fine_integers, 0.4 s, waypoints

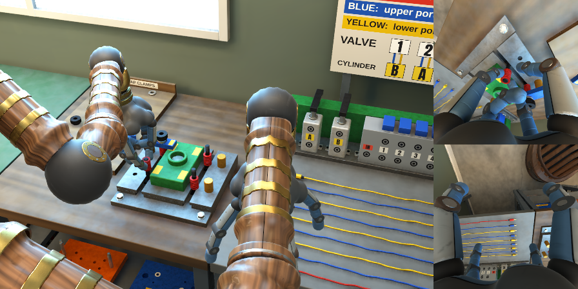R 621 -163 223, 0 0 -100, 0 100 0, 195, tips 0 -110 179, 109 0 179, 0 109 179, -109 0 179. L 489 310 102, 18 -11 -98, -81 55 -22, 0, tips 0 45 179, 20 1 184, 0 26 114, -18 0 184. Base. Camera 328 -757 952, 25 75 -61, 94 -34 -3
62050,-16296,22276,-4,-31395,-14,19540,0,-10957,17893,10937,2,17900,0,10938,17899,-10938,2,17899,48928,30991,10168,-14104,26662,-2824,0,0,4465,17854,1964,120,18405,17,2587,11355,-1825,-11,18393,0,0,0

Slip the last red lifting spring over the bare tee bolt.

62047,-16266,22258,-4,-31403,4,19540,0,-10955,17894,10935,2,17900,0,10935,17900,-10935,2,17900,48876,31009,7545,-14109,26642,-2789,0,0,4481,17858,1088,93,18040,20,2576,11400,-925,9,18007,0,-3,4
